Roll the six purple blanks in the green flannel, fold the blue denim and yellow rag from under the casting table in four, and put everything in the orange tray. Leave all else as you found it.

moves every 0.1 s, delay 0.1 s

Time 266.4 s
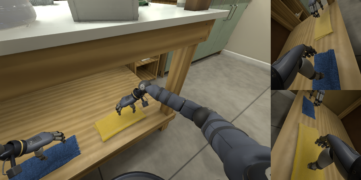C542 R485646356497600500402497478075t515502625i521591626m504591625r487592621l473590609e570600316 L401645299501600503444503417074t515498625i521409626m504409625r487408622l472408608e366574205 E486542

R485504499500484499500 L477508490499515501500
R485505499501484499500 L477508490499515500500
R486505499501485499500 L479507491499514500500
R488505499500487499500 L482507493499513501500
R490503500500490499500 L485506494499510501500
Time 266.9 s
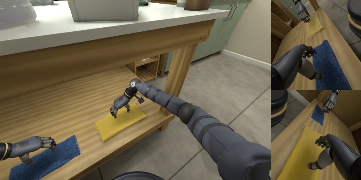C542 R478649355498600500413499451075t515502625i521591626m504591625r487592621l473590609e555597319 L389649294501600501424501435074t515498625i521409626m504409625r487408622l472408608e367576206 E486542

R493502499500492499500 L490504496500507500500
R497501499 L494501498
hold
L500500500
R500500500
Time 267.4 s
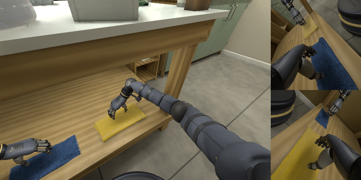C542 R475650355500600500418499443075t515502625i521591626m504591625r487592621l473590609e551596320 L385650293500600501419501441074t515498625i521409626m504409625r487408622l472408608e367578206 E486542

hold
R500503500 L500502500
R500506500 L500506500499500500500
R500510500 L501510499
R500512500 L501513499
R500515500 L501515499
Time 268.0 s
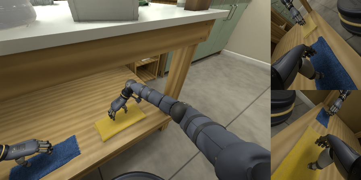C542 R475654355500600500418499443075t515502625i521591626m504591625r487592621l473590609e550597319 L385654292500600500419500441074t515498625i521409626m504409625r487408622l472408608e368580207 E486542

R500516501 L501516500
R500515500 L501516500
R500513500 L500514500
R500510500 L500511499
R500507501 L500507499
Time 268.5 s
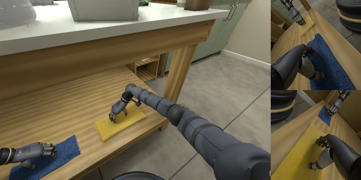C542 R475661355500600500418499443075t515502625i521591626m504591625r487592621l473590609e547599317 L385662292500600500419500441074t515498625i521409626m504409625r487408622l472408608e370586208 E486542

R500504500 L501504500
hold
hold
Rt501503500m500499500r500495500l499499500
Rt501509500i500497500m500497500
R500501500t501514500i499494500m500496499 L500501500
